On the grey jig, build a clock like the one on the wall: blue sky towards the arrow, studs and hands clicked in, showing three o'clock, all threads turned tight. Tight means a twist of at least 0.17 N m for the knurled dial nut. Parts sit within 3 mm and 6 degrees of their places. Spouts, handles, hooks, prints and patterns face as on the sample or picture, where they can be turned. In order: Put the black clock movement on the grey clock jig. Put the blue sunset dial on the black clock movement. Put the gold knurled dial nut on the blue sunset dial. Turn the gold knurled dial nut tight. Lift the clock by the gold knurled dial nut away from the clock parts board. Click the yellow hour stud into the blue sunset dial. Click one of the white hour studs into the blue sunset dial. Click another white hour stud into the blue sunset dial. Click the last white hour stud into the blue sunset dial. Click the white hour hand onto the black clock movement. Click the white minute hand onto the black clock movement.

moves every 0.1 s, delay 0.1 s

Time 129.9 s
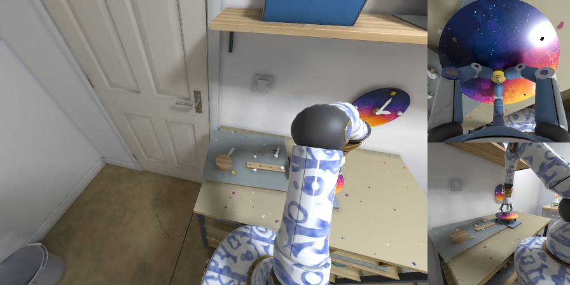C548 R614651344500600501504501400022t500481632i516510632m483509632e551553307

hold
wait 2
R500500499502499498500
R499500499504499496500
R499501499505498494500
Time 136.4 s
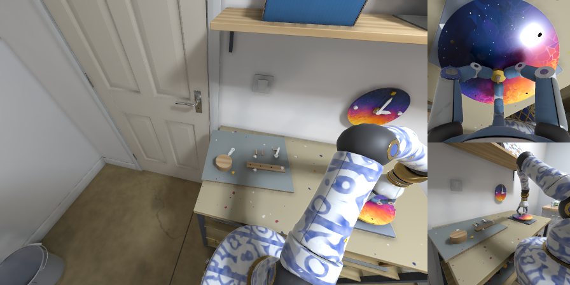C548 R655659318499600501489501401022t500480632i517508632m484509632e582565307

R502501498500505501500
hold
R502501499
hold
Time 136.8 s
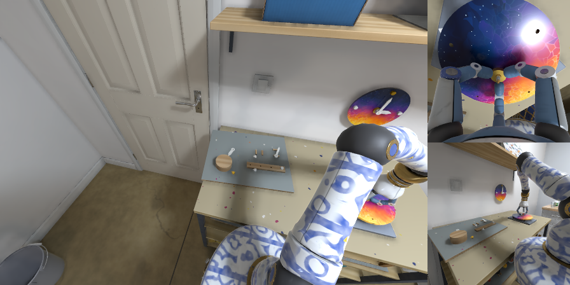C548 R655659318498600501484501401022t500480632i518508632m485510632e582565307

R502501499500501500500
R502501499500504500500i477490481m521486480
R501501499500506500500
R501501499499507501500
R501501499499507501500
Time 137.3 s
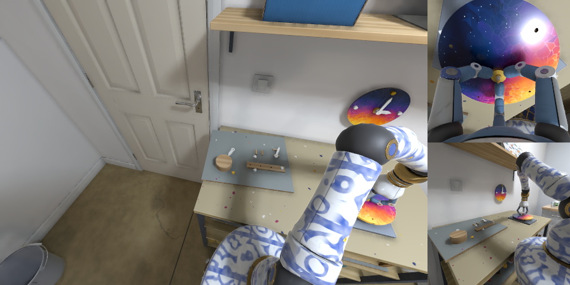C548 R655659318499600501479501402022t500480632i518507632m485510632e582565307

R501501499500505500500i475491481m519485481
hold
hold
R501501499500504501500
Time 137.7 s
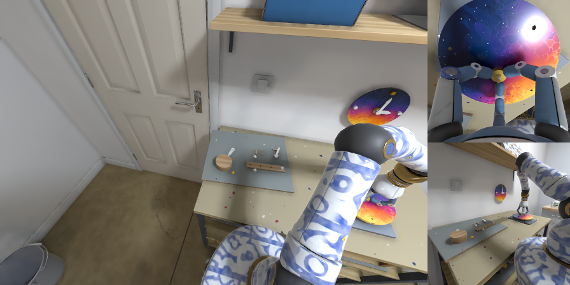C548 R655659318499600501474501403022t500480632i518507632m486511632e581565308

R501501499500507501500t500517489i475493481m519483480
R501501499499507500500
R501501499499507500500
hold
